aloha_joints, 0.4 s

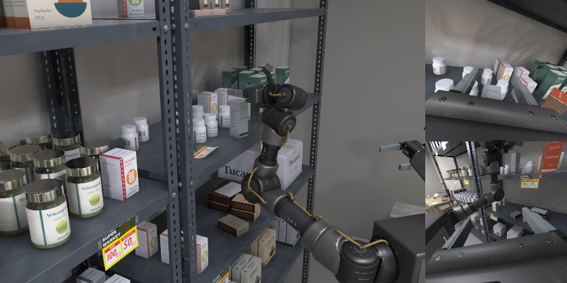R joints 84 38 -25 134 -53 11 -66, 371 -53 326, 8 99 -7, 98 -7 16, 110. L joints 100 23 -11 98 -13 -110 -161, 558 428 553, 87 49 -3, 49 -87 0, 75. Torso joints 552. Camera -750 855 838, 92 -23 -32, -25 -97 -1
[1.752, 0.401, -0.201, 1.705, -0.222, -1.924, -2.805, 0.68, 1.458, 0.664, -0.434, 2.339, -0.925, 0.186, -1.160, 1.00, 0.552]

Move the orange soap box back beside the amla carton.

[1.782, 0.411, -0.351, 1.658, -0.231, -1.923, -2.662, 0.76, 1.457, 0.666, -0.434, 2.339, -0.925, 0.187, -1.161, 1.00, 0.552]
